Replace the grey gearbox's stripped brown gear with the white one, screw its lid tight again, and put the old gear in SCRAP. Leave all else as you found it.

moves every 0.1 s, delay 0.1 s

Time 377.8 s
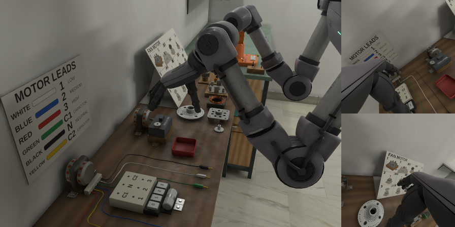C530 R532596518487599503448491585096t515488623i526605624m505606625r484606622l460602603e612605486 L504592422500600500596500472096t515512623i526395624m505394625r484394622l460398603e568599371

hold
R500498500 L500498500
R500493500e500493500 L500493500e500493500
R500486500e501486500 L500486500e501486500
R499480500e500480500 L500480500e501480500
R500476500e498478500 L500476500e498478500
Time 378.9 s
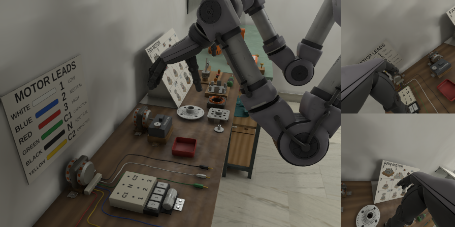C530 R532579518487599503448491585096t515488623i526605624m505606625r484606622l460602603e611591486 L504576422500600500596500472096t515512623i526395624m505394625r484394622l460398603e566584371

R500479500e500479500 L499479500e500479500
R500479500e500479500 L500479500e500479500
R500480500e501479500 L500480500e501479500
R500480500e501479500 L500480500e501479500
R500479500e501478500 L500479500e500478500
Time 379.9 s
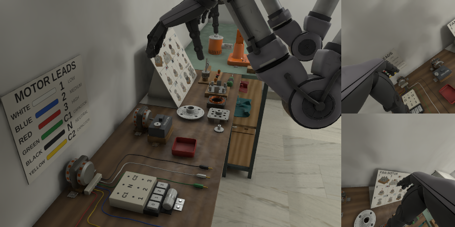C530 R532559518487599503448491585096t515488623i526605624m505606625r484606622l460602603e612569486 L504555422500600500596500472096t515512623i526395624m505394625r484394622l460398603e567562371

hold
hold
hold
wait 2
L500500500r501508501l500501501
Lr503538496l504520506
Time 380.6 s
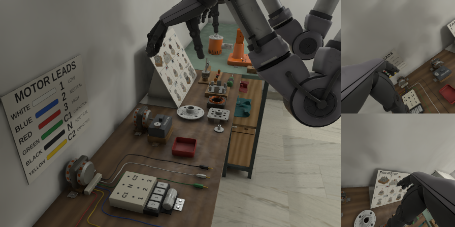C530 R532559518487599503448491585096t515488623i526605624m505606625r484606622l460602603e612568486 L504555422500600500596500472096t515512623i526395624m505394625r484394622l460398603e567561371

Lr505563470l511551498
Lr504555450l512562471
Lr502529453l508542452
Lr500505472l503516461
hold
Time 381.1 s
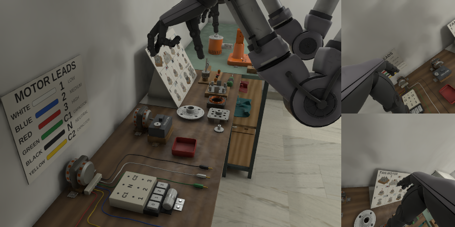C530 R532559518487599503448491585096t515488623i526605624m505606625r484606622l460602603e612568486 L504555422500600500596500472096t515512623i526395624m505394625r489461574l473464571e568561371

Lr500499495l500500495
Ll500499497 B501498500
Ll500499497 B504491500
B509482500
R500499502 L500500502 B515472500
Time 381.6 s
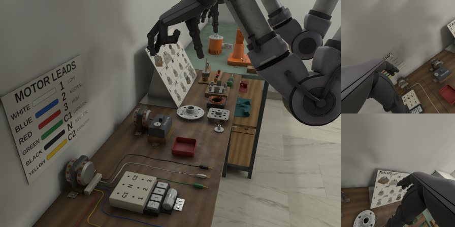C530 R531559520487599503448491585096t515488623i526605624m505606625r484606622l460602603e612568488 L504555424500600500596500472096t515512623i526395624m505394625r489460566l473462560e567561372

B520463500
B523455500
B526448501
B529443501
B531440500
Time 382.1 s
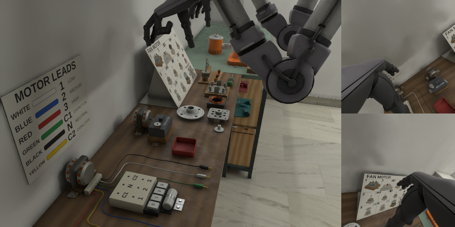C530 R526559544487599503448491585096t515488623i526605624m505606625r484606622l460602603e608568510 L499555448500600500596500473096t515512623i526395624m505394625r489460566l473462559e563561394

B531438500
B532437500
B531440501
B529443501
B527447500
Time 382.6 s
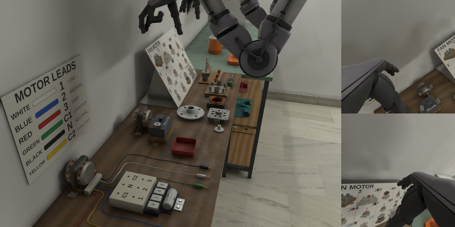C530 R519559580487599503448491585096t515488623i526605624m505606625r484606622l460602603e600568545 L492555484500600500596500473096t515512623i526395624m505394625r489460566l473462559e556561430

B524452500
B520460500
B516468500
B512477500
B507488500
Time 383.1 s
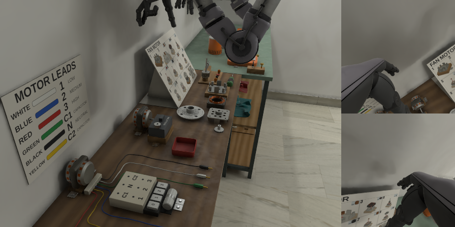C530 R514559604487599503448491585096t515488623i526605624m505606625r484606622l460602603e595568571 L487555508500600500596500473096t515512623i526395624m505394625r489460566l473462559e551561456

hold
hold
hold
hold
hold
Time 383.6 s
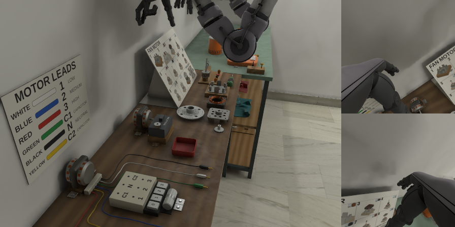C530 R514559605487599503448491585096t515488623i526605624m505606625r484606622l460602603e594568574 L487555509500600500596500473096t515512623i526395624m505394625r489460566l473462559e550561459

hold
hold
L501500502502500500500
L502501505504499499500
L503502509508498499500
L504502514512498498500
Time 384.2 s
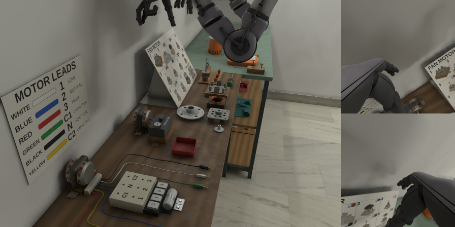C530 R514559606487599503448491585096t515488623i526605624m505606625r484606622l460602603e594568574 L487555512501600506597501474096t515512623i526395624m505394625r489460566l473462559e551562459

L507501518515497497500
L509500522518496495500
L512499525523495493500
L513497526527494491500
L516494528531493488500
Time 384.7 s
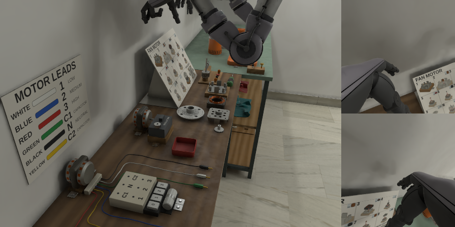C530 R514559606487599503448491585096t515488623i526605624m505606625r484606622l460602603e594568574 L492555523507593537598500481096t515512623i526395624m505394625r489460566l473462559e555563458

L517489528533491484500
L518484526536490480500
L517479522539489475500
L515474517542487470500
L511470510544487466500
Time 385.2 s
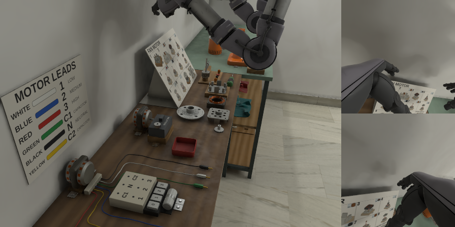C530 R514559605487599503448491585096t515488623i526605624m505606625r484606622l460602603e594568574 L501545538521547586596474491096t515512623i526395624m505394625r489460566l473462559e564566454

L506467502546486461500
L499468492546486456500
L491470482548486451500
L484477472549486448500
L478487463548487447500
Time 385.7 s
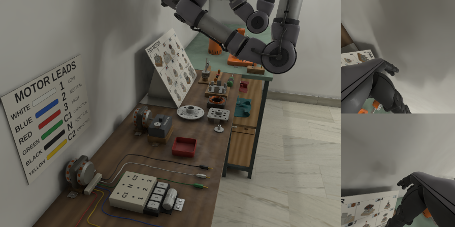C530 R514559606487599503448491585096t515488623i526605624m505606625r484606622l460602603e594568574 L498524533489450586553424462096t515512623i526395624m505394625r489460566l473462559e580567449

L473498456549487445500
L469511450550487445500
L469524445552487444500
L472538443551486445500
L478550443550485447500
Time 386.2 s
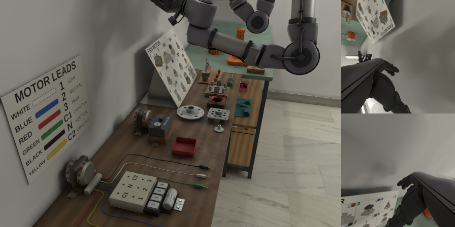C530 R514559606487599503448491585096t515488623i526605624m505606625r484606622l460602603e594568574 L482529507422444526504454411096t515512623i526395624m505394625r489460566l473462559e591566445

L485558445550484450500
L494565449549482453500
L502569452546480455500
L510570457543479458500
L516568462540478462500
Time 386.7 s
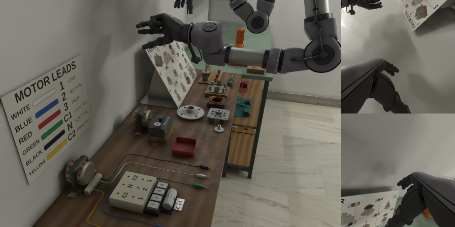C530 R514559605487599503448491585096t515488623i526605624m505606625r484606622l460602603e594568574 L478568476408533480532535412096t515512623i526395624m505394625r489460566l473462559e605561440

L522567466538477465500
L527561471534478468500
L528553476529479472500
L528546480524480476500
L527539484520481479500
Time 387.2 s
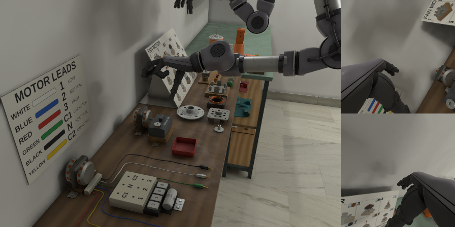C530 R514559606487599503448491585096t515488623i526605624m505606625r484606622l460602603e594568574 L493601463449585488581543461096t515512623i526395624m505394625r489460566l473462559e614558438

L525533487517483482500
L521525491512487486500
L516519493509490490500
L511511496506494494500
L505505497503497497500
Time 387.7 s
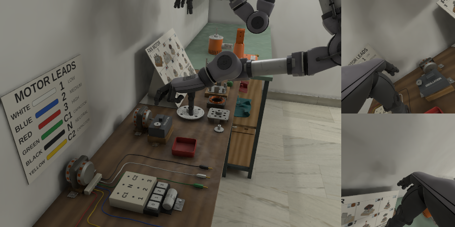C530 R514559606487599503448491585096t515488623i526605624m505606625r484606622l460602603e594568574 L504613458471596500595529488096t515512623i526395624m505394625r489460566l473462559e617556437

L501501499
hold
hold
L498500502499507499500t500499500i500501500m500501500
L496501502497515497500t500496501i500504501m500505500
L493502502496525495500t500492501i499508501m500508500
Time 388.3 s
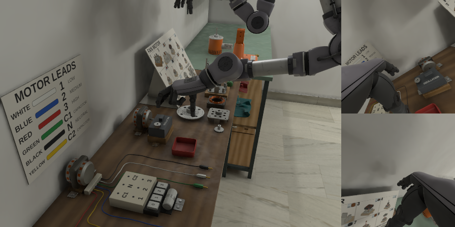C530 R514559606487599503448491585096t515488623i526605624m505606625r484606622l460602603e594568574 L504614458473596501595527486096t515512623i526395625m505394625r489460566l473462559e617556436

L491503504495533494500t500490501i499510501m500511500
L490504506494539493500t500489500i499511500m500511500
L490505507494541493500t500489500i499510500m500511500
L489505507494544492500t500489500i499510500m500511500
L489505507494545492500t500489500i499510500m500511500
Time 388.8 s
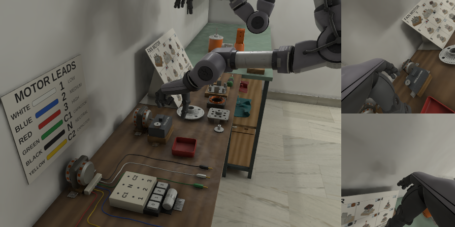C530 R514559606487599503448491585096t515488623i526605624m505606625r484606622l460602603e594568574 L500617461485599504573514433074t515498624i524410626m505409625r489460566l473462559e599550420

L489506508494546492500t500489500i499511500m500511500
L489507508494547492500t500488500i499511500m500511500
L489508509495548494500t500490500i499511500m500511500
L489509509498547497500t500491500i500505500m500505500
L490511508499548499500t500498500i500505500m500505500
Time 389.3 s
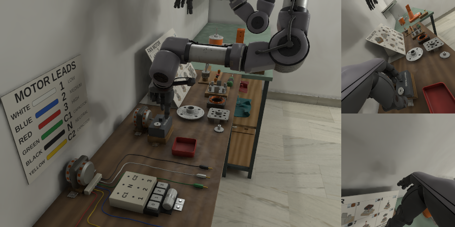C530 R514559606487599503448491585096t515488623i526605624m505606625r484606622l460602603e594568574 L495620464498600500501500400040t515481624i523426626m505426625r489460566l473462559e571557430

L489512508499548499500t500498500
L490513509499547499500m500502500
L490513509499547499500t501485497i499508498m500507498r500500498l500500499
L492511508498541499500t500499500i500500499m500501500r500501500l500500501
L494509507498533499500t499500500i500499500l500500501
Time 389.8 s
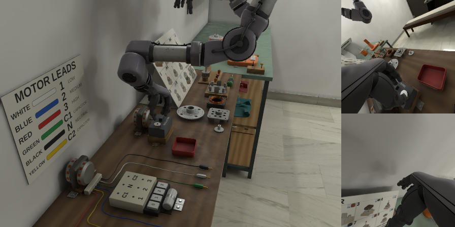C530 R514559606487599503448491585096t515488623i526605624m505606625r484606622l460602603e594568574 L489627469499600502421500439023t516471623i522434625m505433624r489460565l473462559e543558462

L497506504498522499500m500497501r500500501l500500501
L498504501498513499500
L499502500499507500500
hold
L501501500499501500500
